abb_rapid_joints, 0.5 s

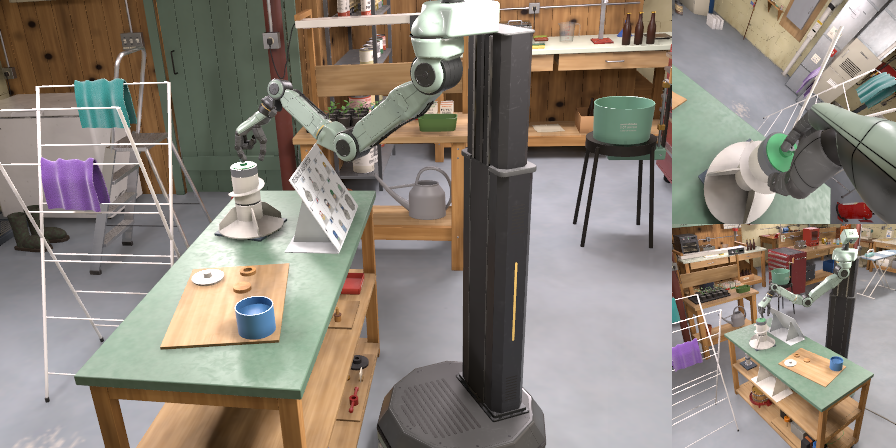R joints 57 46 77 19 -90 -27, 541 -558 287, 0 0 -100, 91 -41 0, 26, tips 19 23 149, 20 84 149, 8 52 89, -13 49 80. Torso joints 704. Base. Camera 886 1738 982, -25 -89 -39, -95 29 -7
MoveAbsJ [57.0,46.0,76.8,18.9,-90.3,-27.1], vmax, fine, tool0;
g_MoveTo 25.6;
Set_thumb [19.4,23.3,148.7];
Set_index [19.7,83.9,149.5];
Set_middle [8.2,52.2,89.3];
Set_ring [-13.4,48.5,79.6];
Set_torso [704.0];
Set_base [0.0,0.0,0.0];

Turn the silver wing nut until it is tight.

MoveAbsJ [57.4,50.2,67.9,19.5,-86.3,-29.3], vmax, fine, tool0;
g_MoveTo 28.1;
Set_thumb [19.5,23.4,148.7];
Set_index [19.2,89.3,150.5];
Set_middle [8.1,52.3,89.5];
Set_ring [-13.4,48.5,79.8];
Set_base [0.0,0.0,0.1];
